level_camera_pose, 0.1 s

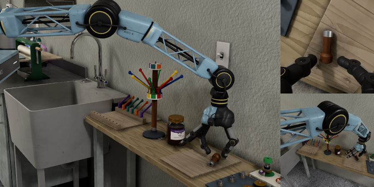R 291 559 1311, 0 100 -2, -86 1 52, 40, tips 0 -33 176, 30 125 157, 0 31 178, -30 123 159. Camera 612, 0 25 97, 100 -1 0
R573640578500600498414501552040t500500500i500500500m500500500r500500500

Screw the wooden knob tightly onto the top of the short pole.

R573642578500600499414500552041r500503498
